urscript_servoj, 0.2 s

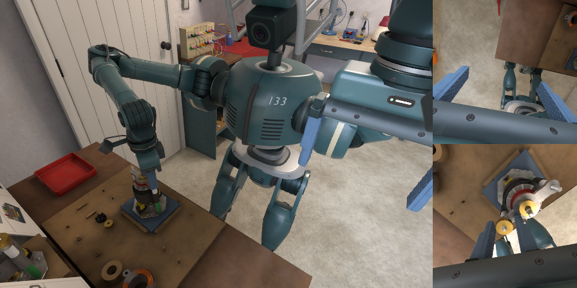R joints 112 46 -106 120 -76 83 -81, 378 -163 174, 0 0 -100, -47 -88 0, 32. L joints 156 43 -123 89 -45 109 -140, 380 258 448, 0 0 -100, 0 -100 0, 110. Torso joints 377. Base. Camera 635 229 640, -65 -45 -61, -58 82 1
servoj([1.9608, 0.8055, -1.8444, 2.0984, -1.3303, 1.4486, -1.4092]) # right
rq_move(181) # right
servoj([2.7276, 0.7434, -2.1394, 1.5514, -0.7886, 1.8950, -2.4452]) # left
rq_move(0) # left
set_torso([0.377])
set_base([0.000, 0.000, 0.0000])

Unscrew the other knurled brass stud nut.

servoj([1.9931, 0.8002, -1.8796, 2.0991, -1.3169, 1.4265, -0.8915]) # right
set_base([0.000, 0.000, -0.0001])
